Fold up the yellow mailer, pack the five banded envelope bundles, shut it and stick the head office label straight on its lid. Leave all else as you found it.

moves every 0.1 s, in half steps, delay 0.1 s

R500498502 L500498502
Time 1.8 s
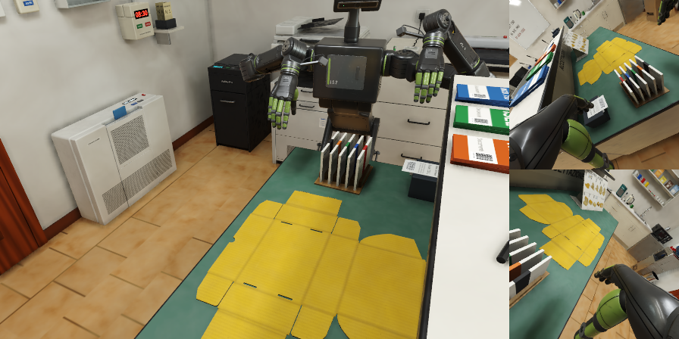C531 R524617518500600500461500408096t515488623i521606624m504606625r487607622l472604602e495597601 L630601524500600500539500592096t515512623i521394624m504394625r487393622l472396602e692607551

B500498502
B499494506
B498489512
B498483518
R496498506 B497477523
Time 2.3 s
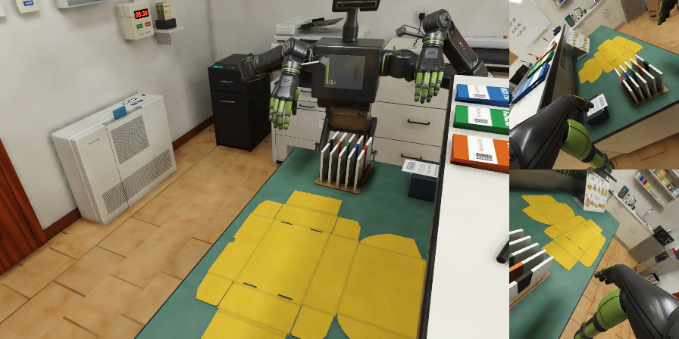C531 R524617518500600500464500407096t515488623i521606624m504606625r487607622l472604602e494597600 L630601527500600500536500593096t515512623i521394624m504394625r487393622l472396602e692607554

L496496504 B496471529
B496466534
B495461540
B495457545
B495452549
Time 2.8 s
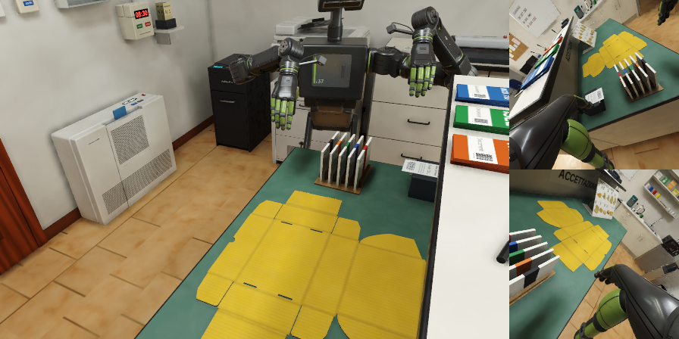C531 R525617517500600500476500403096t515488623i521606624m504606625r487607622l472604602e485598596 L629601540500600500524500597096t515512623i521394624m504394625r487393622l472396602e687607573

B495448553
L496498502 B494444558
B494440561
B494437564
B494434567
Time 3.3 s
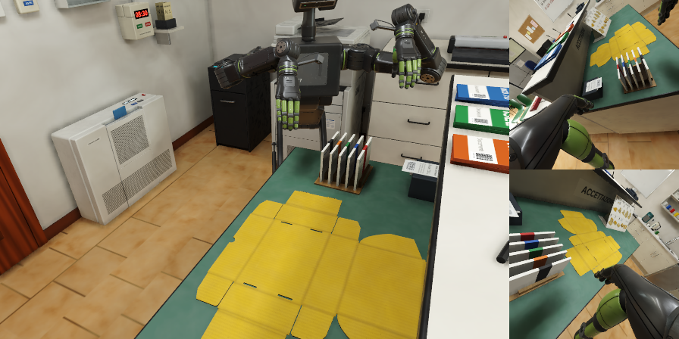C531 R527617517500600500498500400096t515488623i521606624m504606625r487607622l472604602e472598585 L624601562500600500502500600096t515512623i521394624m504394625r487393622l472396602e674607605

B494432569
B493431571
B493429573
B494428573
B494427574
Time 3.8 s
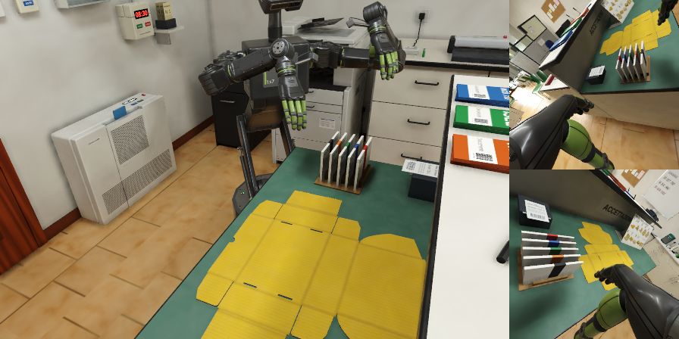C531 R531617517500600500525500403096t515488623i521606624m504606625r487607622l472604602e459598567 L611601586500600500475500597096t515512623i521394624m504394625r487393622l472396602e648607641

B494428574
B494429573
B494430572
B494431571
B494432569
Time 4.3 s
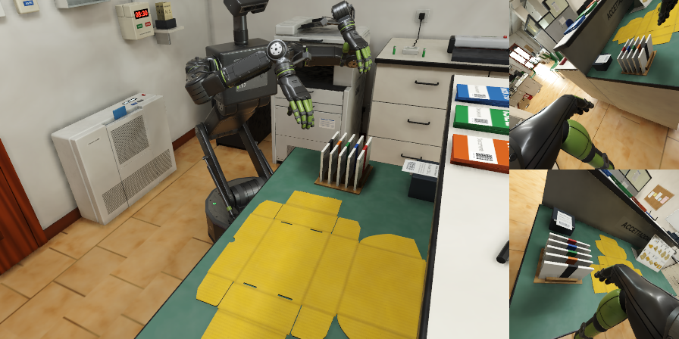C531 R534617518500600500551500414096t515488623i521606624m504606625r487607622l472604602e451598546 L592601606500600500449500586096t515512623i521394624m504394625r487393622l472396602e612607670

B494435566
B494438563
B494442560
B494445557
B495449552
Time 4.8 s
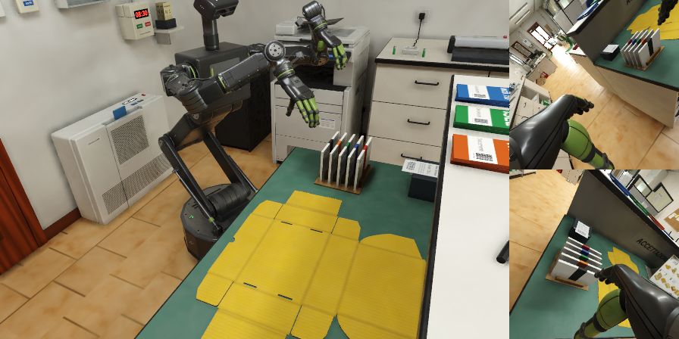C531 R536617519500600500571500429096t515488623i521606624m504606625r487607622l472604602e449597526 L570601619500600500430500571096t515512623i521394624m504394625r487393622l472396602e573607686

B495453548
B495458543
B495463538
B496468533
B497473528
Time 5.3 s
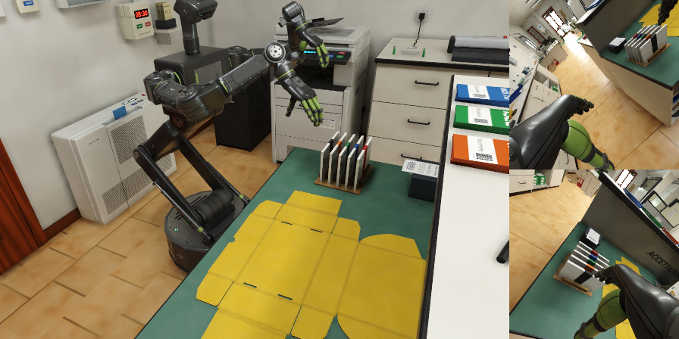C531 R537617520500600500582500442096t515488623i521606624m504606625r487607622l472604602e450597511 L554601624500600500419500558096t515512623i521394624m504394625r487393622l472396602e544607692

B497478523
B498484516
B498490510
B499495505
B500496502
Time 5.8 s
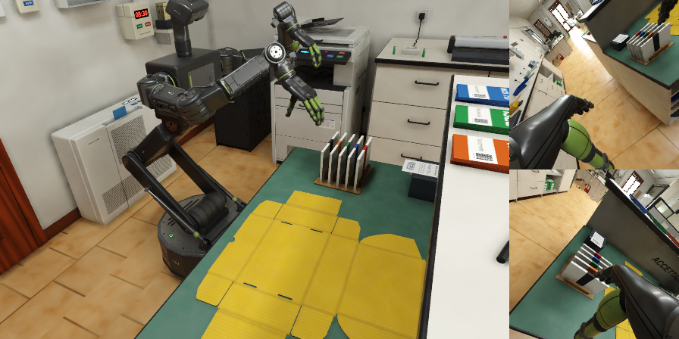C531 R538617520500600500585500448096t515488623i521606624m504606625r487607622l472604602e452597505 L548601626500600500415500553096t515512623i521394624m504394625r487393622l472396602e531607692

B502492501
B503485501
B504477502
B505470504
B507464505
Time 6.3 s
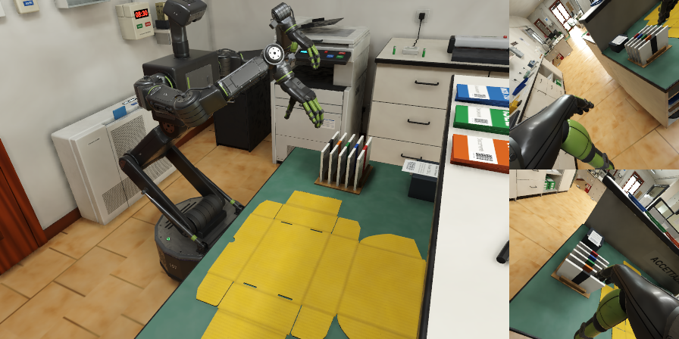C531 R536617514500600500586500448096t515488623i521606624m504606625r487607622l472604602e450598499 L545601620500600500415500552096t515512623i521394624m504394625r487393622l472396602e529607686

B508458505
B509453505
B509448506
B510443507
B511439508
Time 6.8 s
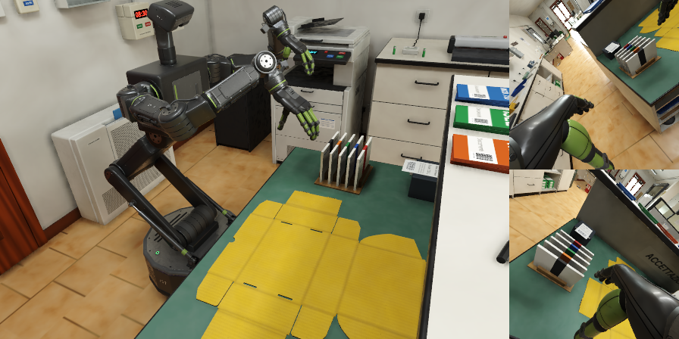C531 R529617492500600500587500450096t515488623i521606624m504606625r487607622l472604602e444598476 L536601598500600500413500550096t515512623i521394624m504394625r487393622l472396602e518607666

B512436508
B513434508
B513433508
B513431509
B513431509
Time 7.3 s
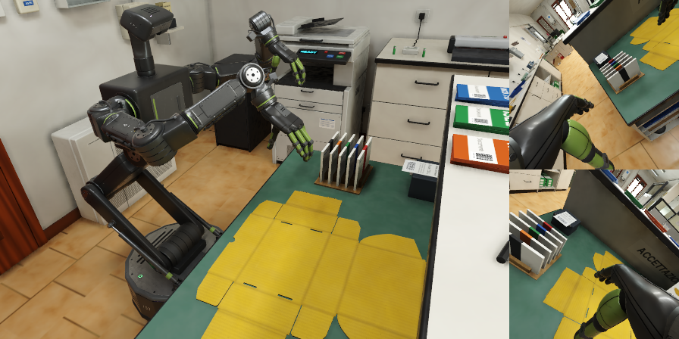C531 R520617460500600500588500453096t515488623i521606624m504606625r487607622l472604602e436598443 L524601566500600500412500547096t515512623i521394624m504394625r487393622l472396602e504607635

B513431508
B512432508
B512433508
B512437508
B511440507
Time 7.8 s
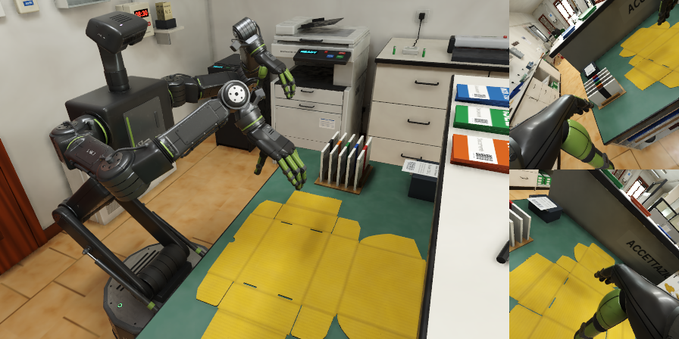C531 R511617427500600500590500456096t515488623i521606624m504606625r487607622l472604602e428597407 L512601534500600500410500544096t515512623i521394624m504394625r487393622l472396602e490607601

B510443507
B510447506
B509453506
B507459505
B506465504
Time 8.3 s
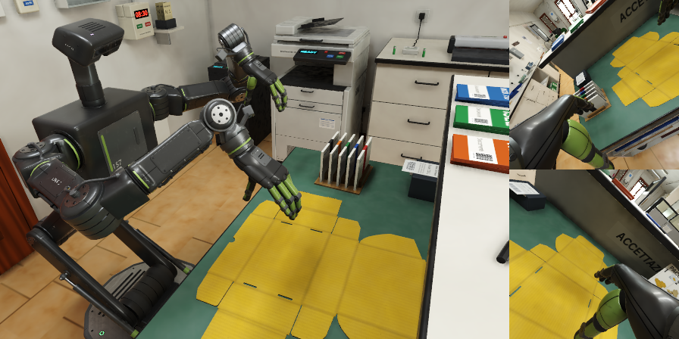C531 R506617401500600500591500458096t515488623i521606624m504606625r487607622l472604602e423597379 L503601507500600500409500542096t515512623i521394624m504394625r487393622l472396602e480607574

B505472503
B504478503
B503484502
B502491501
hold
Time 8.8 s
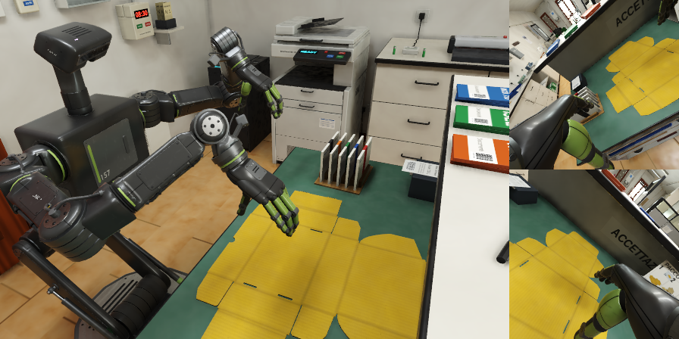C531 R503617390500600500591500459096t515488623i521606624m504606625r487607622l472604602e420597365 L500601496500600500409500541096t515512623i521394624m504394625r487393622l472396602e475607561

hold
hold
hold
hold
hold
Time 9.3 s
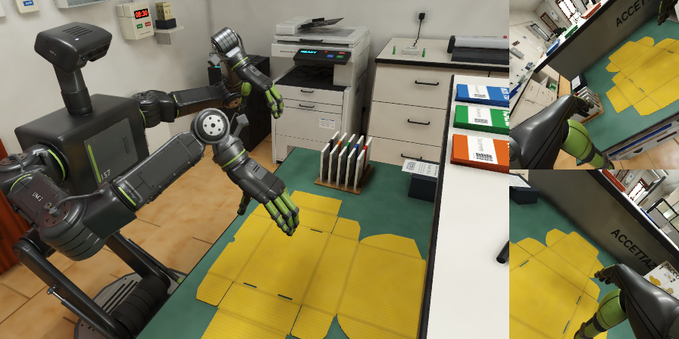C531 R504617391500600500591500459096t515488623i521606624m504606625r487607622l472604602e420597364 L500601497500600500409500541096t515512623i521394624m504394625r487393622l472396602e475607560

R498498500502500500500
R498500506506500498500
R499502512512502497500
R501504518518502495500e496504496
R502506526527502494500e494506494
